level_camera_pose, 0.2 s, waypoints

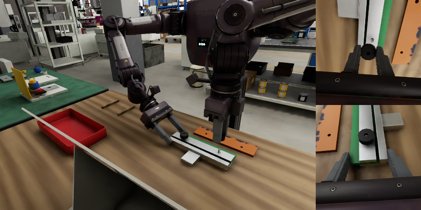R 39 370 528, 63 55 -55, -66 0 -75, 64. L 151 300 418, 0 100 0, 66 0 75, 26. Base. Camera 1240, -2 43 90, 100 5 0
R510592382563555445434500425064 L538575355500600500566500575026 B500500500

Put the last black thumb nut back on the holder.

R510592382563555445434500425048 L539574356500600500542500591012
